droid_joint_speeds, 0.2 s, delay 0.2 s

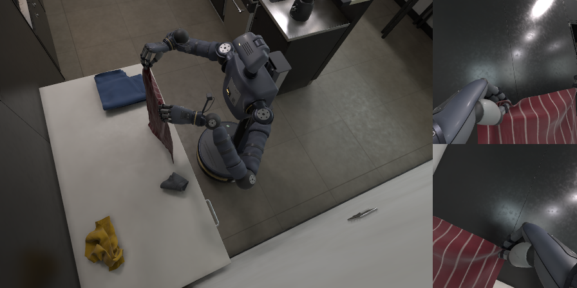R joints 75 44 -29 128 44 -83 57, 530 -155 1290, 66 35 -66, 71 0 71, 0, tips 17 45 125, 22 53 126, 4 48 125, -12 47 122, -28 49 110. L joints 82 52 -48 126 47 -53 77, 530 86 1290, 53 -67 -53, -71 0 -70, 0, tips 16 -52 120, 21 -61 127, 3 -55 123, -12 -52 121, -28 -54 110. Torso joints 659. Base. Camera 654 685 2252, -26 -34 -90, -91 39 11

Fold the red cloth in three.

[0.00, 0.00, 0.00, 0.00, 0.00, 0.00, 0.00, 1.00, 0.000, 0.000, 0.000, 0.000, 0.000, 0.000, 0.000, 0.000, 0.000, 0.000, 0.000, 0.000, 0.000, 0.000, 0.000, 0.00, 0.00, 0.00, 0.00, 0.00, 0.00, 0.00, 1.00, 0.000, 0.000, 0.000, 0.000, 0.000, 0.000, 0.000, 0.000, 0.000, 0.000, 0.000, 0.000, 0.000, 0.000, 0.000, 0.000, 0.000, 0.000, 0.00]
